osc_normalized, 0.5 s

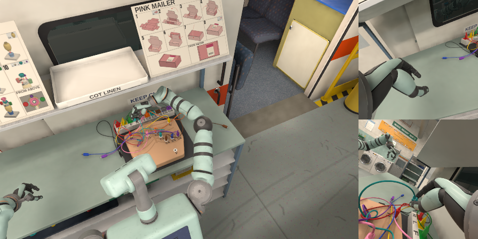R 661 -119 153, -19 59 -79, 24 80 54, 2, tips 15 30 104, 13 51 105, 6 38 53. L 428 363 200, 9 -41 -91, -98 -20 0, 16, tips 13 -19 104, 13 -59 105, 5 -36 62. Base. Camera -170 14 1096, 58 -28 -76, -44 -90 -2

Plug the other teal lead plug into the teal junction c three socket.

[0.334, -0.511, -0.026, 0.070, 0.630, -0.600, 1.00, 0.002, 0.063, -0.033, 0.016, -0.062, -0.029, 0.000, 0.000, 0.000, 0.000, 0.000, 0.000, 0.000, 0.000, 0.000, 0.60, 0.000, 0.000, 0.000, 0.000, 0.000, 0.000, 0.000, 0.000, 0.000, 0.000, 0.000, 0.000]
